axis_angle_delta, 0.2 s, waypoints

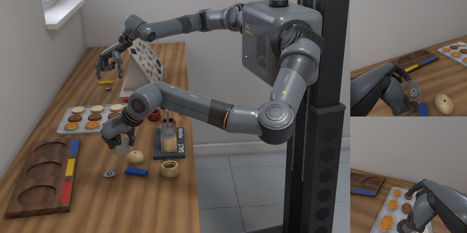R 597 -337 1043, 13 40 -91, 91 -41 -5, 45, tips 17 5 124, 27 88 125, 6 44 75, -13 40 66. L 634 128 975, -14 -39 -91, -97 25 4, 32, tips 16 -12 124, 26 -76 125, 6 -45 63, -13 -42 57. Base. Camera 751 1387 1610, -21 -89 -41, -97 25 -6

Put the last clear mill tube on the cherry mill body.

right position: 0.0 0.0 0.0; rotation: 0.45 0.06 0.89 0.1; thumb: 0.0 0.0 0.0; index: 0.0 0.0 0.0; middle: 0.0 0.0 -0.1; ring: 0.0 0.0 -0.1
left position: -3.0 -3.3 2.6; rotation: -0.04 0.23 -0.97 2.5; gripper: 1.7; thumb: 0.1 -1.2 -0.1; index: -0.1 1.2 -0.2; middle: 0.0 0.0 0.0; ring: 0.0 0.1 0.1
base: 0.0 0.0 0.0
